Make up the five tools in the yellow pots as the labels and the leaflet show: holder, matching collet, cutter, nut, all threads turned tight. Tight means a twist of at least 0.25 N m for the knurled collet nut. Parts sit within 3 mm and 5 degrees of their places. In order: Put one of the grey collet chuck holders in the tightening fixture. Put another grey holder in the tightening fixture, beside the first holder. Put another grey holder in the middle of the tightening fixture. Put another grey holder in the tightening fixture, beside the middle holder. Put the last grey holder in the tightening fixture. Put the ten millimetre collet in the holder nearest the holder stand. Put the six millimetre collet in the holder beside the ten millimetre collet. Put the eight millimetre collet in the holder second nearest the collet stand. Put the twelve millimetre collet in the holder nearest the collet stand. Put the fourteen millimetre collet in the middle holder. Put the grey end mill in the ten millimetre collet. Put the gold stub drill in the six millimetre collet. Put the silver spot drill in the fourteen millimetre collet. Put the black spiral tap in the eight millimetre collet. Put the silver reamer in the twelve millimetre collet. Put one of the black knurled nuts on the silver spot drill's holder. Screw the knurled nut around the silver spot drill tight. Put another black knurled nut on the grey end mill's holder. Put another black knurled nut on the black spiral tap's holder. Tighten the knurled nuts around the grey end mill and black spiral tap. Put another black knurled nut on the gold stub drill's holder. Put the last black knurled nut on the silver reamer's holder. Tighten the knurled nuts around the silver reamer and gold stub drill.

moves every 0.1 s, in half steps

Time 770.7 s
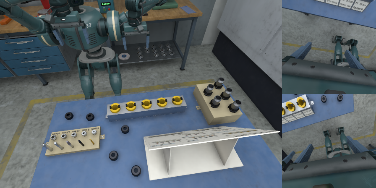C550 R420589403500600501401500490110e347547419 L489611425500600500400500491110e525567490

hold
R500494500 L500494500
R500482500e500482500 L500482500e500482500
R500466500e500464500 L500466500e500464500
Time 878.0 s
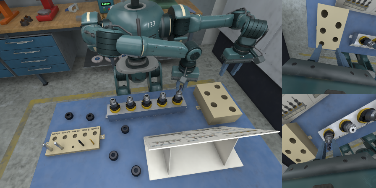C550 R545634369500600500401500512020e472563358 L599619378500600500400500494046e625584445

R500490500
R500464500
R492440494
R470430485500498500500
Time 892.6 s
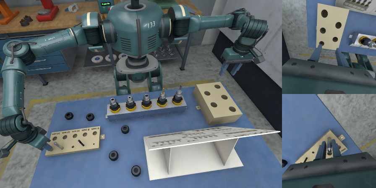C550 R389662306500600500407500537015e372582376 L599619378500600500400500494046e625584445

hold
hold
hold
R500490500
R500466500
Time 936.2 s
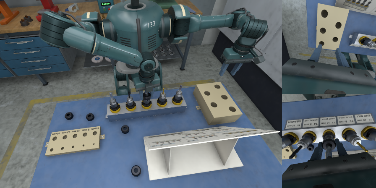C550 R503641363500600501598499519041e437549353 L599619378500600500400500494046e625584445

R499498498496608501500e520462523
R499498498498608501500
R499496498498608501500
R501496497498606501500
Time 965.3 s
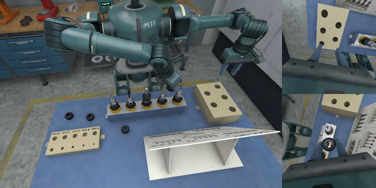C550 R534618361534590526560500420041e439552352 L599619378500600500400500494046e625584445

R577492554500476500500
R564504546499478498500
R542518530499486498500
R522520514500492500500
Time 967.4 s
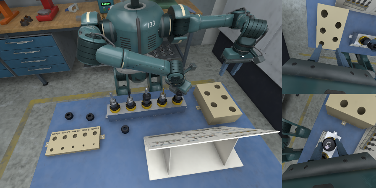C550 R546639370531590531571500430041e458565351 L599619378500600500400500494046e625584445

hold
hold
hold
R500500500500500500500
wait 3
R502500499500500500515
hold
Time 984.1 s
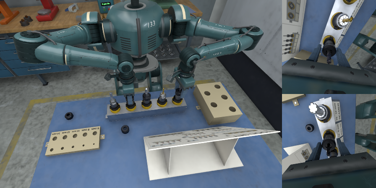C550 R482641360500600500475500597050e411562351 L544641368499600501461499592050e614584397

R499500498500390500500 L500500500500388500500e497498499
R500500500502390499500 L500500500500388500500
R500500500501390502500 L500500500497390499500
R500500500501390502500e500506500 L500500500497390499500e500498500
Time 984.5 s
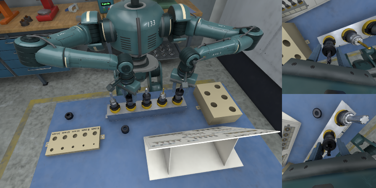C550 R482641360500600500413500549050e410565351 L544641368500600500406500534050e614584397

R500500500501390502500 L500500500500388500500
R500500500500390500500 L500500500501388502500
R500500500500390500500 L500500500500390500500e500496500
R500500500501390502500 L500500500500388500500
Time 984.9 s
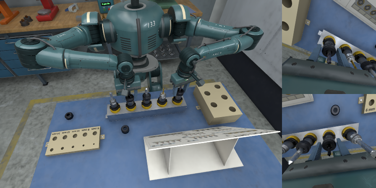C550 R482641360500600500405500469050e409567351 L545641368500600501412500453050e614583396

R500500500501390502500e499506498 L500500500498388501500
R500500500501388502500 L500500500498388501500
R500500500500390500500e500504500 L500500500500388500500
R500500500500388500500 L500500500500386500500
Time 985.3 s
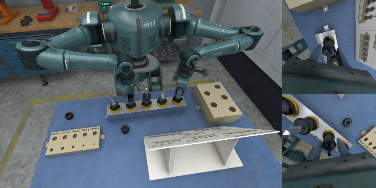C550 R482641360500600500449500414050e409568350 L545641368500600500465500406050e614583396

R500500500501406502500 L500500500498406501500
R500502500501448502500 L500500500498448501500
hold
R500500500
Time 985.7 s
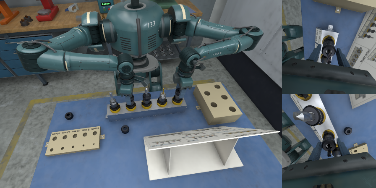C550 R482641360500600500490500401050e409570350 L544641368499600500509500400050e614584397

hold
R500498500500500500480 L500500500500500500480
hold
R500500500
hold
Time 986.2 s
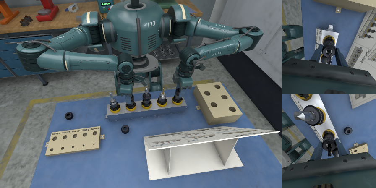C550 R482641360500600500490500401041e409570350 L544641368499600500509500400041e614584397

R500500500500518500500 L499500498500518500500
R500500500500560500500e503492501 L499500498500560500500e501494497
R500500500499594498500 L499500498500596500500
R500500500499608498500 L500500500500612500500
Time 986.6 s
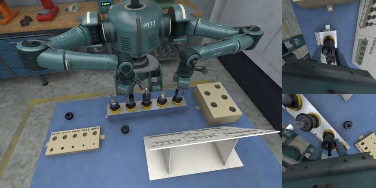C550 R482641360500600500453500412041e409569350 L544641368499600500470500405041e614583397

R500500500499610498500e499490503 L500500500502612499500
R500500500499610498500 L499500498502610499500
R500500500499612498500 L500500500502612499500e499494498
R502500499499610498500 L500500500499612498500
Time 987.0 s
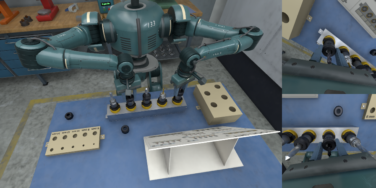C550 R482641360500600500403500474041e409567351 L544641368499600500410499457041e614584397

R502500499497612499500e503490501 L502502499499614498500
R502500499497612499500 L502500499502612499500
R500500500499610498500e501486504 L502500499502610499500
R499500498499610498500 L502500499499612498500
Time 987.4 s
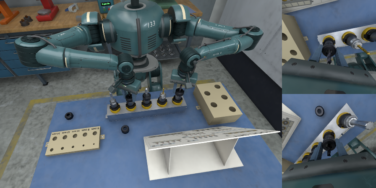C550 R482641360499600500410499544041e410565351 L544641368499600501404499528041e614584397

R502500499497610499500 L502500499499612498500
R502500499497610499500 L501500497499612498500e499494498
R501500497497610499500e501484504 L501500497499612498500
R501500497497610499500 L501500497499612498500
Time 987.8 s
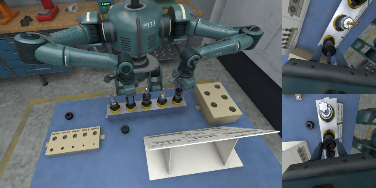C550 R482641360500600501481499598041e411563351 L544641368499600501466499594041e614583397

R501500497497610499500 L501500497499610498500
R501500497497612499500e506484504 L499500498499612498500
R501500497497612499500 L499500498499612498500
R501500497498612501500 L501500497499614498500e502494499
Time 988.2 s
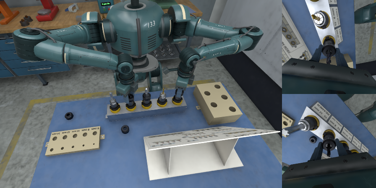C550 R482641360500600501559499581041e411560352 L544641368499600501546499589041e614584396

R501498497498610501500 L501500497498612501500
R499498498498612501500 L501500497498612501500
R499498498498612501500e508478506 L499500498500612500500
R499498498498610501500 L499500498500612500500
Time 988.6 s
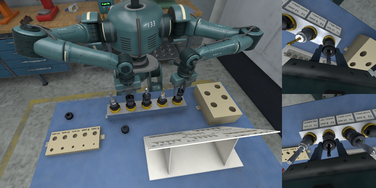C550 R482641360500600501599500511041e412557353 L544641368500600501597500526041e614584396

R499498498498608501500 L500500500500612500500
R499498498498612501500 L502500499500614500500e501494502
R499498498498610501500 L501500497500610500500
R499498498498610501500e513476508 L499500498500610500500
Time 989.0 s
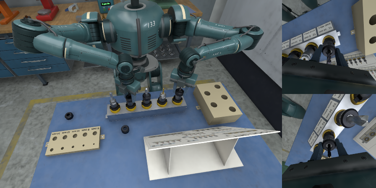C550 R482641360500600500577500436041e414554354 L544641368499600500584501446041e614583397

R499498498500594500500 L499500498500594500500
R499498498500552500500 L500500500500554500500
hold
hold
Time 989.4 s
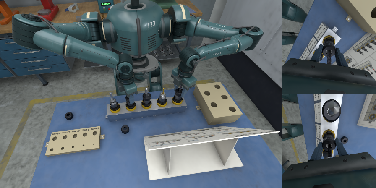C550 R482641360500600500543500410041e415551355 L544641368499600500553501415041e614584397

R500498500498500501510 L499500498500500500510
R500498500498500501509 L499500498500500500509
hold
R500500500
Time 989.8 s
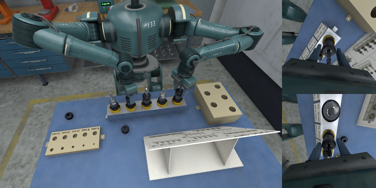C550 R482641360500600499542499409050e415551355 L544641368499600500553500415050e614584397

R500500500501496502500 L501500502500496500500
R500500500501464502500 L501500502500462500500
R500500500502420499500 L500500500500418500500
R500500500502396499500 L500500500500394500500e497496499
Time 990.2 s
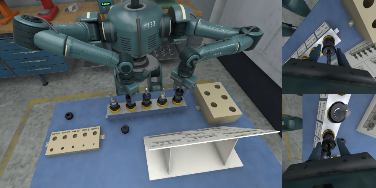C550 R482641360500600500566500425050e414553354 L544641368499600500576501435050e614584397

R500502500501390502500 L500500500500390500500
R500500500498390501500 L500500500500390500500
R500500500500390500500e493512498 L500502500500388500500
R500500500501388502500 L500500500500388500500
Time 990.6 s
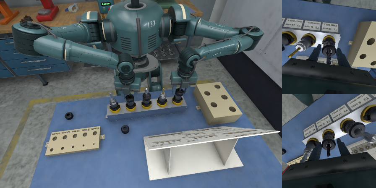C550 R482641360500600500600500497050e413556353 L544641368499600500599501511050e614584397

R500500500501390502500 L500500500500388500500e498496501
R500500500500390500500 L502500499500388500500
R500500500500390500500 L500500500499388498500
R498502501501390502500e497512497 L500500500500388500500
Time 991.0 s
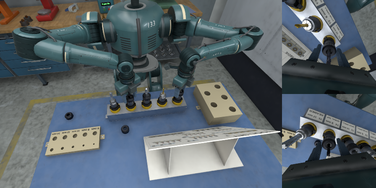C550 R482641360500600500570500571050e412560352 L545641368500600501559500581050e614584397

R500500500501388502500 L500500500498388501500
R500500500500388500500 L500500500498388501500e501494502
R500500500500390500500 L500500500500390500500
R500500500501390502500 L500500500500390500500
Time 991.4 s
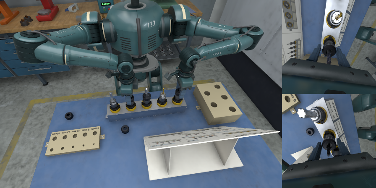C550 R482641360500600500495500600050e411562351 L545641368499600500480500598050e614583397

R500500500501392502500e497508499 L500500500500390500500
R500500500503388501500 L500500500500386500500
R500500500500390500500 L500500500500388500500e500496500
R500500500500390500500 L500500500500388500500
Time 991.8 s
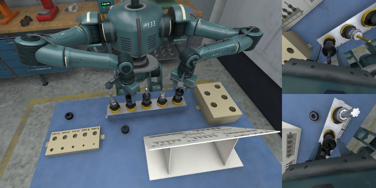C550 R482641360500600500424500565050e410565351 L545641368500600500414499551050e614584396

R500500500501390502500 L500500500498390501500
R500500500501390502500e497506499 L500500500498390501500
R500500500501390502500 L500500500500388500500
R500500500501388502500 L500500500500388500500e497494499
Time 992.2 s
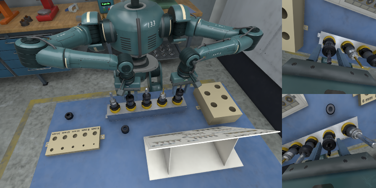C550 R482641360500600500401500489050e410567351 L545641368500600500404500472050e614584396

R500500500500388500500 L500500500500388500500
R500500500500390500500e500506500 L500498500498388501500
R500500500501392502500 L500500500498388501500
R500500500501390502500 L500500500498388501500
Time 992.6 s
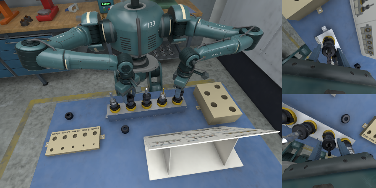C550 R482641360500600500433500426050e409568350 L544641368500600500447500415050e614584396

R500500500501392502500 L500500500500392500500e503498501
R500500500501428502500 L500500500500428500500
R500500500500470500500 L500500500500470500500
hold
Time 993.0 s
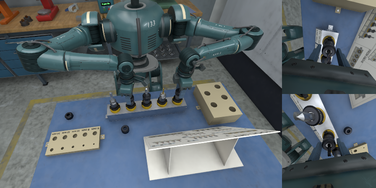C550 R482641360500600500490500400050e409570350 L545641368500600500509500400050e614584396

hold
R500500500500500500480 L500500500500500500480
hold
hold
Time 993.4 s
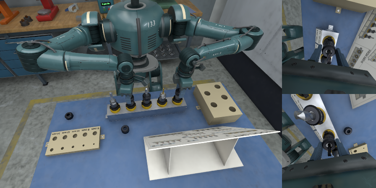C550 R482641360500600500491500400042e409570350 L545641368500600501509501400042e614584396

hold
R500500500500504500500 L499500498500504500500
R500500500500538500500 L499500498500538500500
R500500500500580500500e503490501 L499500498500580500500
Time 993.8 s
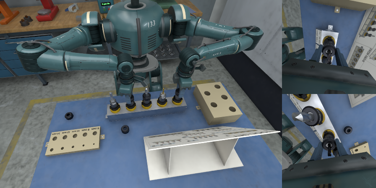C550 R482641360500600500479500402041e409570350 L545641368500600500498500400041e614584396

R502500499499604498500 L499500498500604500500
R502500499499610498500 L499500498500612500500
R502500499499610498500e501490502 L500500500500614500500e498496501
R500500500499610498500 L500500500502614499500
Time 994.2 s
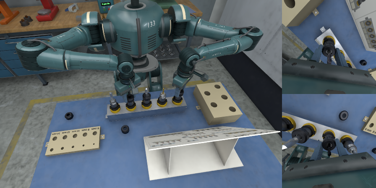C550 R482641360499600500416500445041e409568350 L544641368500600500427500432041e614584397

R499500498497610499500 L500500500502612499500
R499500498497610499500e505488503 L500500500502610499500
R499500498499612498500 L500500500502612499500
R499500498499612498500 L500500500502612499500e497494497
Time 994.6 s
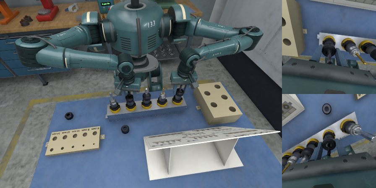C550 R482641360500600500403499524041e410566351 L544641368499600500400499508041e614584397

R502500499497610499500 L500500500501612497500
R502500499497612499500e505486503 L502500499501614497500
R501500497497612499500 L502500499501614497500
R499500498497610499500 L502500499500610500500
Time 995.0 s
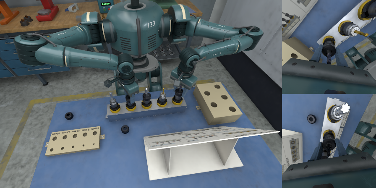C550 R482641360499600501452499588041e411564351 L544641368499600501439499579041e614584397

R499500498497610499500e501486504 L502500499499610498500e499496498
R499500498497612499500 L502500499499612498500
R501500497497612499500 L501500497499614498500
R501500497497608499500e506482504 L501500497499612498500
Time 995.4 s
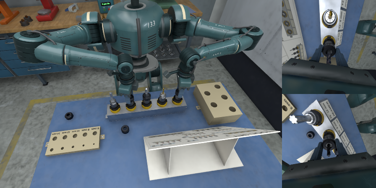C550 R482641360500600501532499595041e411562352 L544641369499600501517500599041e614584397

R501500497498608501500 L501500497499612498500
R500500500498610501500 L501500497500612500500e500494500
R499500498498612501500 L501500497500612500500
R499500498498612501500 L499500498499612498500
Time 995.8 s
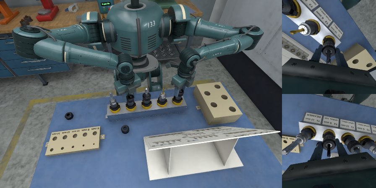C550 R482641360500600501591499542041e412559353 L544641369499600501584500554041e614584397

R499500498498610501500 L499500498499610498500
R500500500498612501500e515478506 L501500497500614500500
R500500500498610501500 L501500497500612500500
R500500500498610501500 L499500498500612500500e499496498
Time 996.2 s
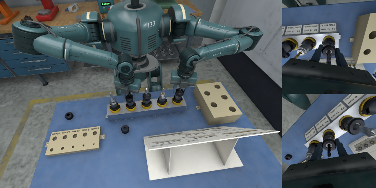C550 R482641360500600500593500462041e413555353 L544642369499600501597501474041e614584397

R499500498500610500500 L499500498500612500500
R499500498500608500500 L499500498500608500500
R502500499500574500500 L499500498500574500500
R502500499500532500500 L499500498500532500500
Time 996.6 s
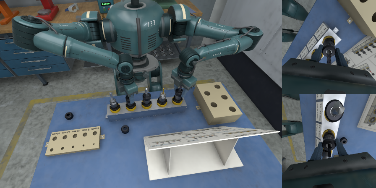C550 R482641360500600500546500411041e415552354 L544642368499600501556501417041e614584396

hold
hold
R499500498500498500510 L499500498498500501510
R499500498500498500509 L499500498498500501509
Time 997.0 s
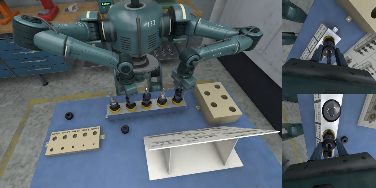C550 R482641360500600500543500410043e415552354 L544642368499600501553501415041e614584397

R500500500500500500500
hold
R501500502500496500500 L501500502500496500500
R500500500500462500500e501500502 L501500502500462500500e499494498
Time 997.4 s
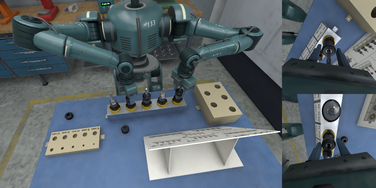C550 R482641360500600500544500410050e415552354 L544641368499600500554500416050e614584397

R500500500500420500500 L500500500500418500500
R500500500500396500500 L500500500500394500500
R500500500501390502500 L500500500500390500500
R500500500501390502500e499512496 L500500500500390500500e499496498
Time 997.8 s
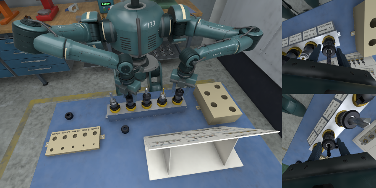C550 R482641360500600500591500458050e414555353 L544642368499600500595501470050e614584397

R500500500500388500500 L500500500500386500500
R500500500500388500500 L500500500498386501500
R500500500500392500500 L500500500500390500500
R500500500500390500500 L500500500500388500500e497496499
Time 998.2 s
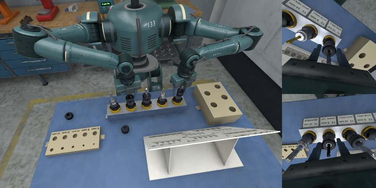C550 R482641360500600500592500538050e412558352 L545642368499600500586500550050e614584397

R500500500500390500500 L500500500500388500500
R498502501501388502500 L500500500500388500500
R500500500501388502500e497512497 L500502500500388500500
R500500500500390500500 L500500500500390500500
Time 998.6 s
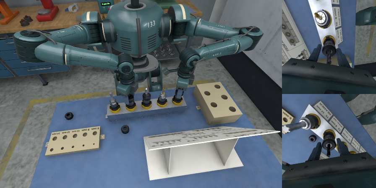C550 R482641360500600500544500590050e411562352 L544642368499600501531500595050e614584397

R500500500500390500500e496506499 L500500500500390500500e500496500
R500500500501390502500 L500500500500390500500
R500500500501392502500 L500500500498390501500
R500500500500388500500 L500500500500386500500
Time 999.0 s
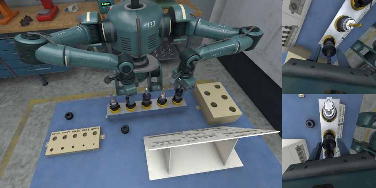C550 R482641360500600500455500589050e411564351 L544642368499600500443499582050e614584397

R500500500500388500500e497508499 L500500500500386500500e499496498
R500500500501390502500 L500500500500390500500
R500500500501388502500 L500500500500388500500
R500500500501390502500 L500500500500390500500
